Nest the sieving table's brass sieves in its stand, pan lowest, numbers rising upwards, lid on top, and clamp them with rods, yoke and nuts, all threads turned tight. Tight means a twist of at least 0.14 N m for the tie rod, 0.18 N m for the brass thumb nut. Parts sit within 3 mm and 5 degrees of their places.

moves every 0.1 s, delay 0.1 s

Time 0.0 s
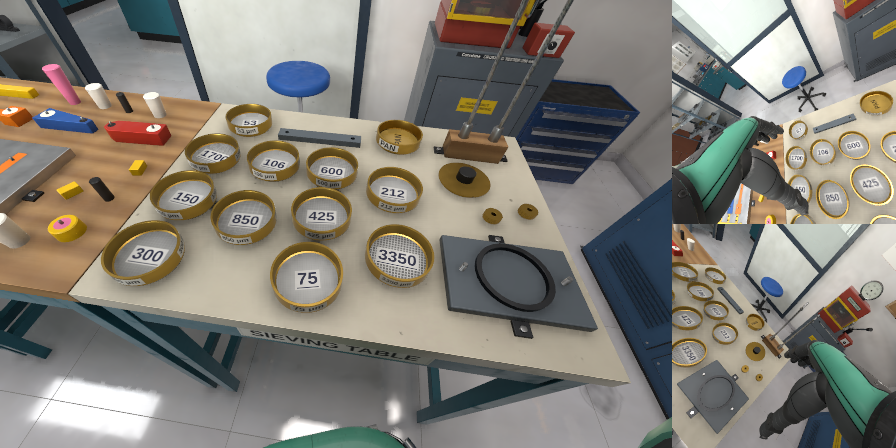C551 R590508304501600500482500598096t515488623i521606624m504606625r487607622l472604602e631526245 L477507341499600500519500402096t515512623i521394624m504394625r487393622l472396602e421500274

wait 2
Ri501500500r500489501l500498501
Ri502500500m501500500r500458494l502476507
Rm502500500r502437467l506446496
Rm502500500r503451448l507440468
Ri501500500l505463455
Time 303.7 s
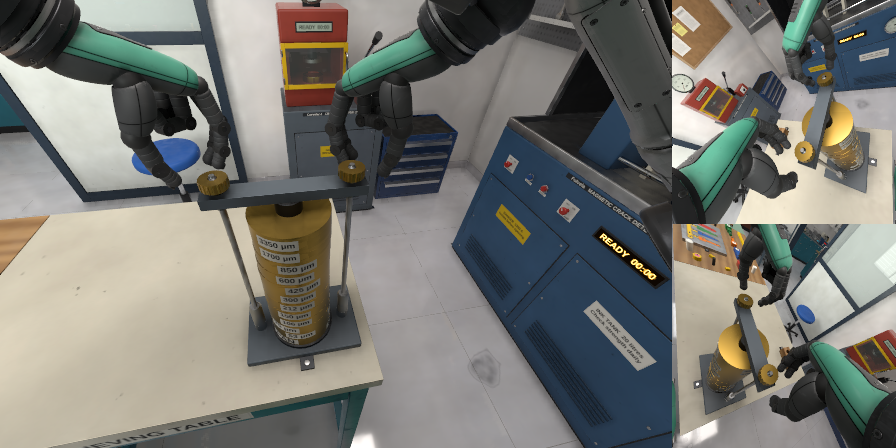C543 R508540325499600499417500556034t515522625i523571625m506570625r490540566l479539560e594544301 L463540315501600500444500417034t514477624i524429625m506428625r490460566l479461560e384526251

R474498481i500500501 L516499476e501493500
R482499470i500501500m500501500 L529500477e507493511
R490499465t513507500 L533500480i501511499e510492516
R504497468t517514500 L526499498i500508499
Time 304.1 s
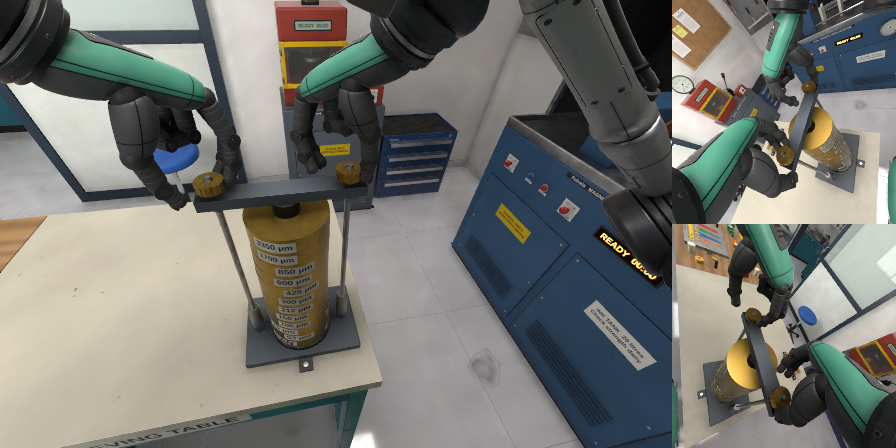C543 R501540318500600499417500556045t507512625i523571625m506572625r490540566l479539560e589543302 L470541308501600500444500417039t515478624i524426626m506422627r490460566l479461560e384524251

R519499480t506508499 L513499523i500501500m500505499
R525500503t500501500 L498500532m500501499
R524501522t497499500 L485501527
R522500530 L473500518m500499500
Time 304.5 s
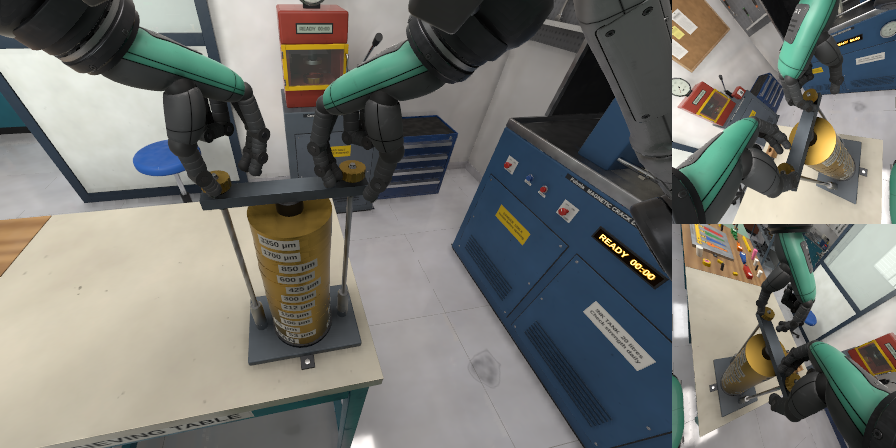C543 R508540314499600500417499556036t517523624i523572625m508577626r490540566l479539560e596544301 L474540316501600500444500417038t520481625i523429625m506429625r490460566l479461560e390523260

R518501532m497490498 L468500511t491494499
R498502527i498493500m499489498 L476501495t494491499
R477501516i499492499m500498499 L487500478t499498499
R470499498i500498500m500501500 L503499472t501500500
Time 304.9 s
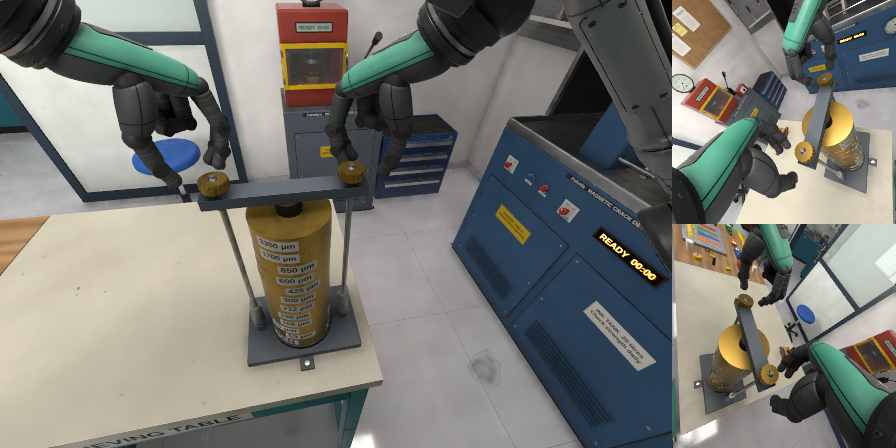C543 R508540325500600499417500556034t515522624i523571625m506570625r490540566l479539560e593544301 L463541315501600500444500417034t514477624i523429625m506428625r490460566l479461560e384526250

R474498481 L516499476
R482499471i500501500 L529500477e507490510
R490499465t514507501 L532500480i501512499
R504498468t517514501 L526499498i500508499m501507499
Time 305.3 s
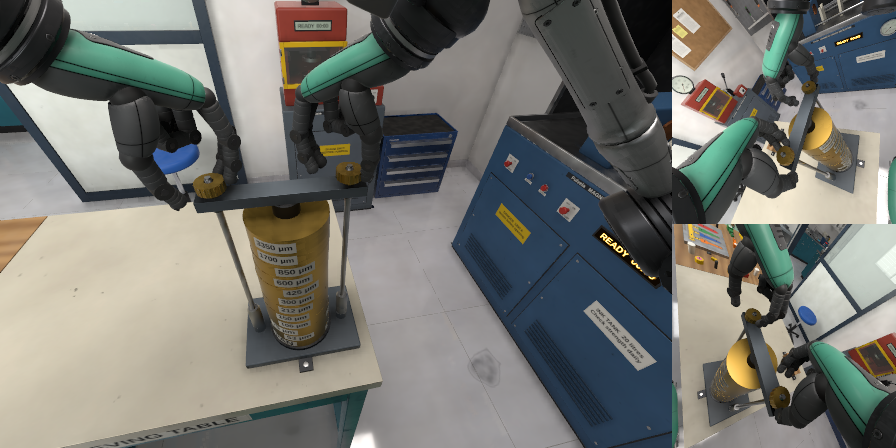C543 R501540318500600499417500556045t507512624i523571625m506572625r490540566l479539560e589543303 L470540308500600500444500417039t515478624i523426626m505421626r490460566l479461560e384524250

R519498480t507508500 L513499523i500501500
R525500503t500501500 L498500532m500501500
R524501522t497499500 L484501527i500498500
R522501530t497498500 L473500518
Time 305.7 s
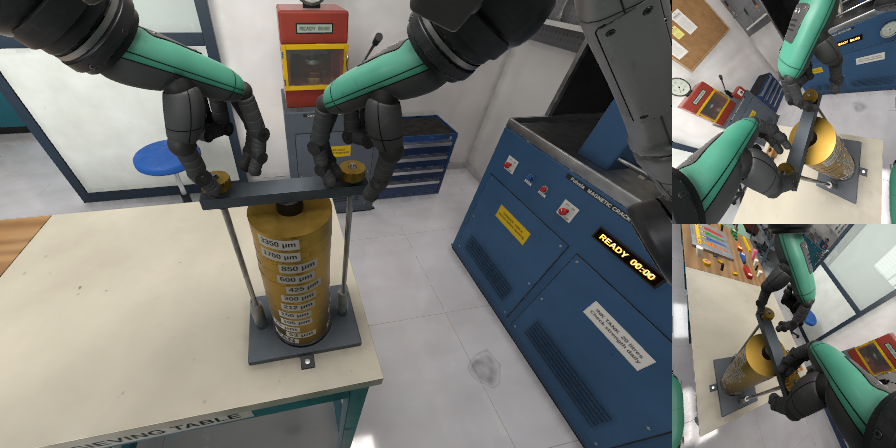C543 R508540314499600500417499556037t517523624i523572625m508578626r490540566l479539560e595544301 L474540316501600500444500417038t520482625i523429625m506429625r490460566l479461560e390523260

R518501532m498489498 L469500511t492494499
R498502527m499489498 L476501495t494492499
R477501517i499492500m500497500 L487500478t499498500
R469499498i500498500m500501500 L503499472
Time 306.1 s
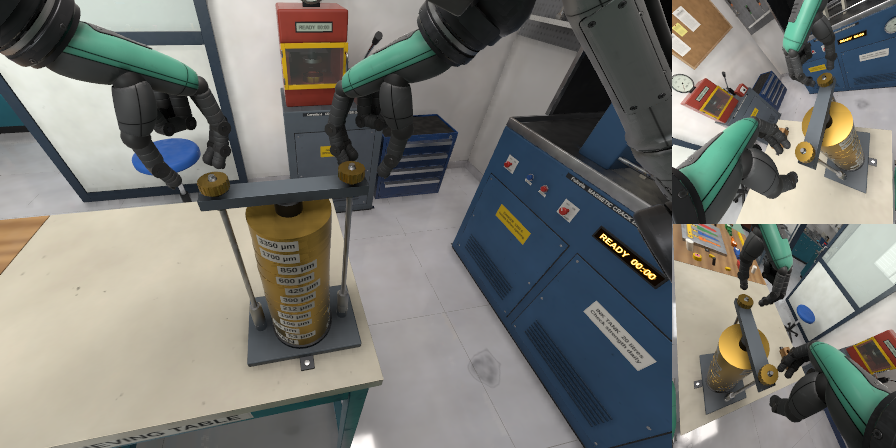C543 R510540325499600499417500556034t515522624i524572625m506570625r490540566l479539560e596545299 L463541317501600500444500417034t514478624i523428625m506428625r490460566l479461560e385525253

R474498481 L517499476t501501500
R483499470i500501500 L529500477e507490510
R490498467t514508501e497496502 L531500479i501512499
R500498479t517514500 L517499493i501508499
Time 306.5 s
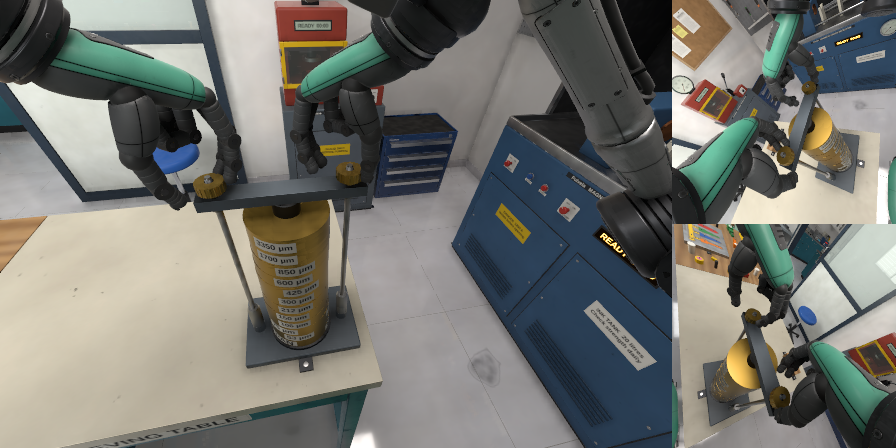C543 R501540318500600499417500556045t508512624i524571625m506572625r490540566l479539560e589544303 L470540308501600500444500417040t515478624i523426625m505421627r490460566l479461560e385524251

R511499498t506508500 L499499513i500501500m501506499
R515503511t499501500 L491503520m500501499
R512504515 L490505516
R506505509t498498500 L493505508
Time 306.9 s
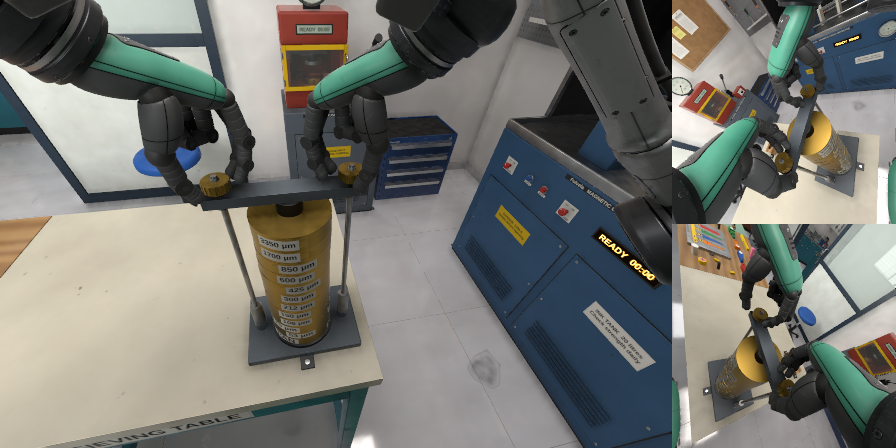C543 R506541318500600500417500556033t517523624i524572625m506572625r490540566l479539560e593544302 L471541313501600500444500417035t515478624i523429625m506428625r490460566l479461560e387523256

R502504501 L497504501
Rt499499500
L500500500m500500501
hold
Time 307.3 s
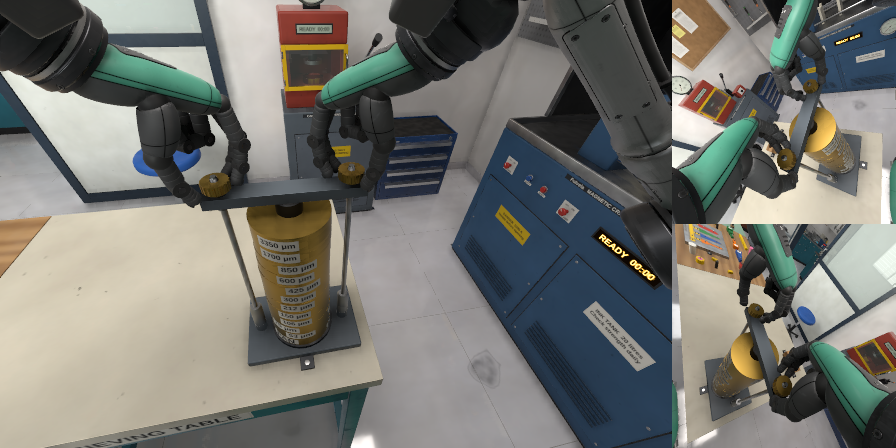C543 R507541320499600500418499557035t515522624i523572625m506572625r490540566l479539560e595545301 L470543314501600500444500417035t515478624i523429625m506428625r490460566l479461560e387525255

L500500501
hold
hold
R490499503 L496498492
R482496504 L494496484
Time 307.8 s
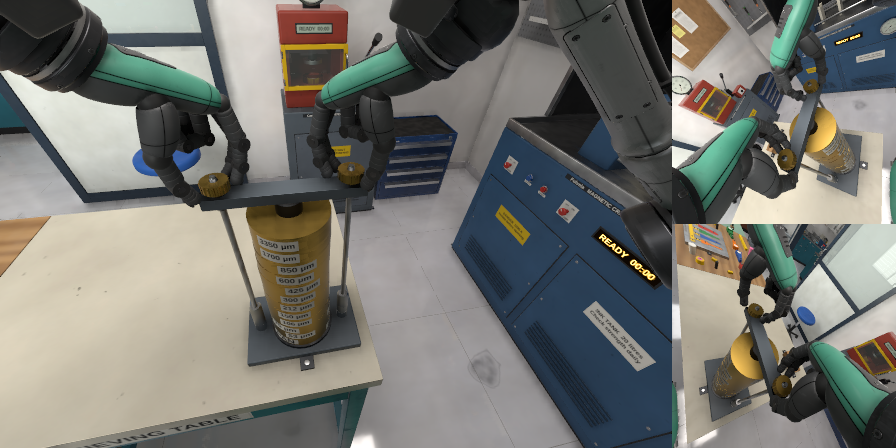C543 R506541320499600500418499557035t515522624i524572625m506572625r490540566l479539560e595545301 L470543314501600500444500417035t515478624i523429625m506428626r490460566l479461560e386525255

R481495492 L505496481
R488496477t501508499 L519498483m501506498
R505497474t501511499 L522499502m501511497
R523499482t500503500 L515499524m500509497
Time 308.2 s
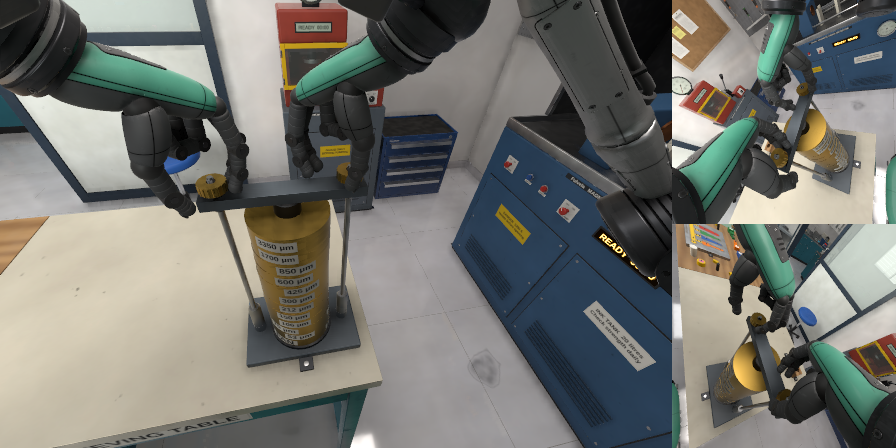C543 R501540316500600500417500556037t515519625i524572625m506572625r490540566l479539560e589544304 L472541308501600500444501417038t515478624i523428625m506423627r490460566l479461560e386523253

R528500502 L500500531m500501500
R524501520t500499500 L485501525
R520501531t500499500 L472500517m500498501
R517502533m497488499 L467501512t491495499
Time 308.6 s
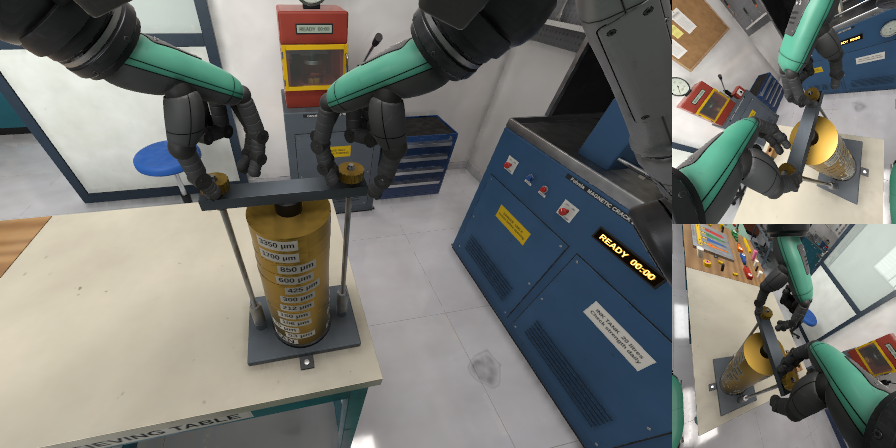C543 R509540316499600500417499556040t515522624i524572625m509582627r490540566l479539560e596545301 L473541317501600499444500417039t523483625i523428625m506429625r490460566l479461560e389524260

R499502529i498494499m498488498 L475501497t492492499
R478501518i498492499m500497499 L488500479t499498500e486499475
R470499498i499498500m500501500 L504498472
R474498480 L516499475
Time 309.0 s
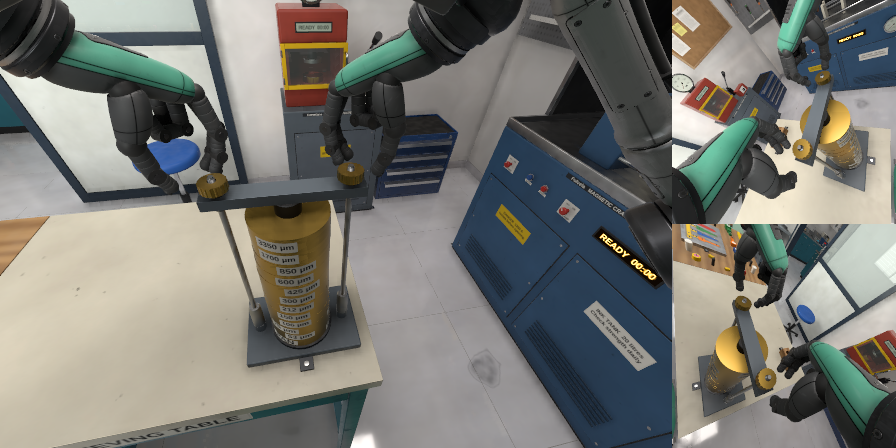C543 R506540325500600499417500556034t515522624i524571625m506570625r490540566l479539560e590545302 L463541314501600500444500417035t514478624i523428625m506429625r490460566l479461560e383525249

R482498470i500501500 L529500477
R489498467t513507501 L532499478i502511499
R500497477t519513501 L519499492i501509499
R511498496t511510499 L499499512i501502500m500505499
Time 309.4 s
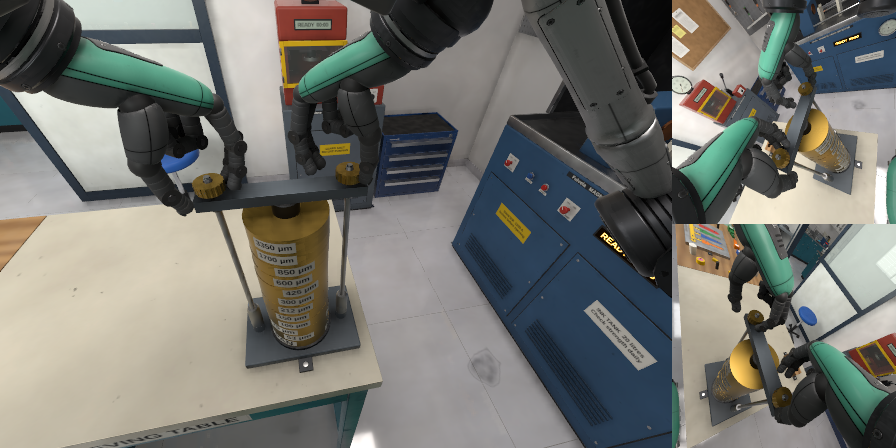C543 R501540315499600500417500556038t513519625i523572625m506571625r490540566l479539560e588544303 L473541307500600500444500417036t514478624i523429625m506426626r490460566l479461560e386523254

R514501511t501502500 L490501520i500499500m500501500
R512503515499497500500t497498500 L489502517499498500500
R506502510499481500500 L493502508500487500500
R502500502500463500500 L497500501500475500500
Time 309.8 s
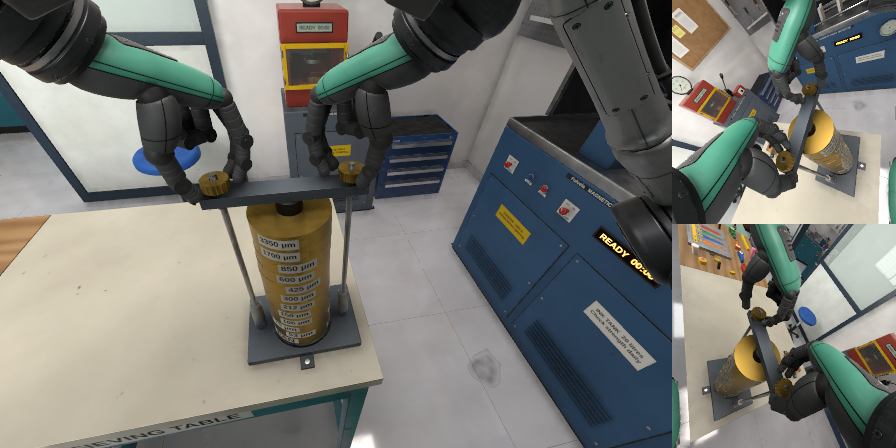C543 R506540319500600500417500555034t517523624i523572625m506571625r490540566l479539560e593545302 L470541313501600500445500417035t514478624i524429625m506428626r490460566l479461560e387524255

R500499498500454500500 L500499498500469500500
R500499499500453501500 L501499499500467500500e510483511
R499500500500453501500e481499509 L501501500499467501500
R500501501500452500500e483489510 L500500500499467501500
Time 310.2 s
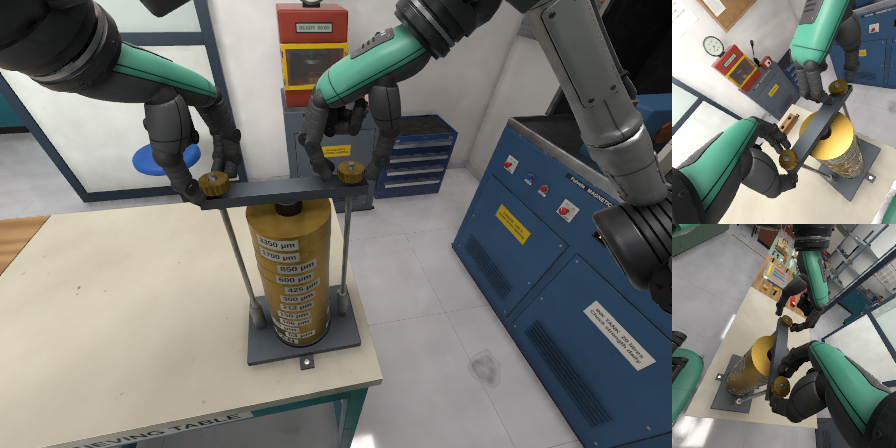C543 R507540320500600500400500498035t515522624i523572625m506572625r490540566l479539560e589549304 L470542314501600500483500401035t515478624i524428625m506428625r490460566l479461560e389519258

R500501500500452500500e485479510 L500500500499467500500
R500499500500456501500e487473509 L500499500500470500500e519482514
R500498500500472501500 L501500499500481500500
hold
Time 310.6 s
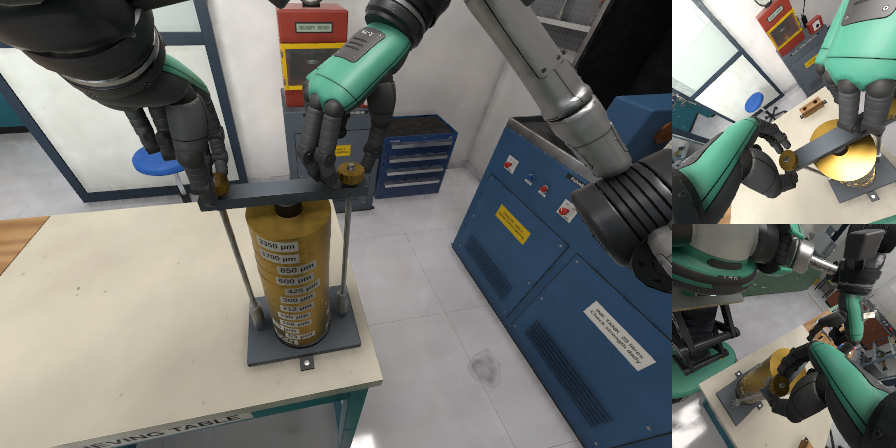C543 R506540319499600500428499431035t515521624i523572625m506572625r490540566l479539560e581540308 L470542314501600500533500406035t515478624i524428625m506428625r490460566l479461560e398511265

hold
hold
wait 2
R502500499
hold
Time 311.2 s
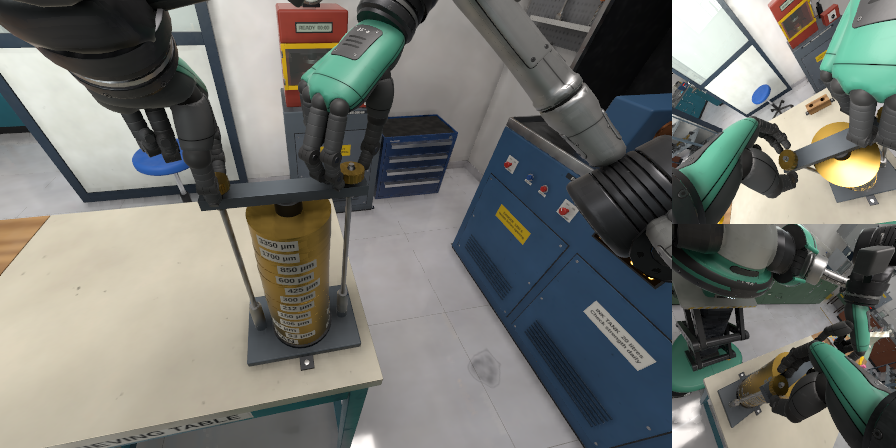C543 R506540320499600500430499428035t515521624i523572625m506572625r490540566l479539560e581540308 L470542314501600500535500406035t515478624i524428625m506428625r490460566l479461560e398511265

hold
hold
R503500500e505495499
R504500501t500502500i500498500m500497500e508493498 L501500499t500497500i500502500m500503500
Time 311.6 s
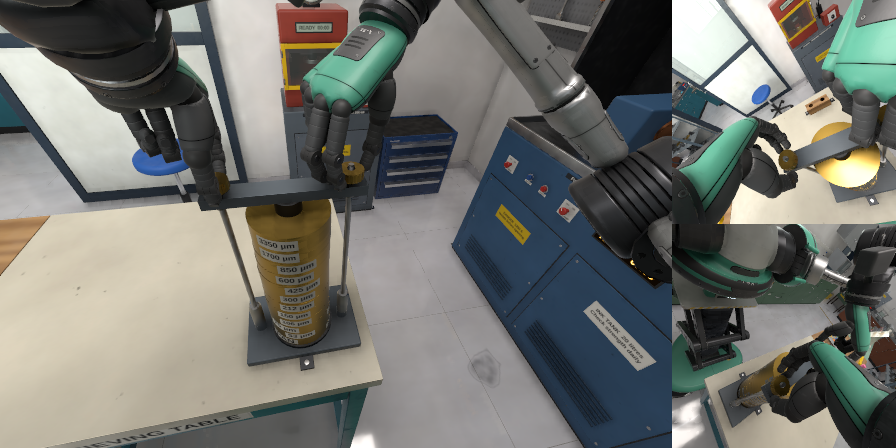C543 R507540319499600500430499429035t515521624i523572625m506572625r490540566l479539560e581540308 L470542314501600500535500406035t515478624i524428625m506428625r490460566l479461560e398511265

R503499501t500505500i500495500m500495500 Lt500495500i500504500m500505500
Lm500505500
Rt500504500i500495500m501500500 Lt500496500i500504500m500506500
Rt500503500i500495500 Lt500496500i500504500m500500499
